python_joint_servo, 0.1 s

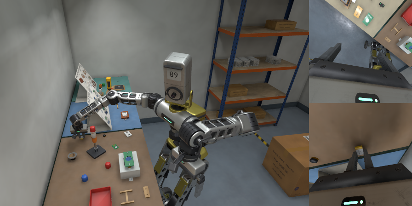R joints 89 52 -113 55 85 -80 -59, 488 -527 26, -15 -32 -93, 91 -42 -1, 19. L joints -3 135 14 84 134 -100 6, 364 416 397, 0 0 -100, 0 -100 0, 110. Torso joints 376. Base. Camera 742 752 991, -50 -71 -49, -82 57 2
right.servo_j([1.546, 0.906, -1.979, 0.961, 1.484, -1.392, -1.038])
right.gripper.move(0.019)
left.servo_j([-0.061, 2.353, 0.241, 1.474, 2.347, -1.748, 0.102])
left.gripper.move(0.110)
torso.move(0.376)
base.move(0.000, 0.000, 0.000)

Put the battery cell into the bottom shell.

right.servo_j([1.608, 0.962, -1.976, 1.081, 1.445, -1.425, -1.044])
right.gripper.move(0.013)
left.servo_j([-0.060, 2.352, 0.241, 1.475, 2.347, -1.748, 0.102])
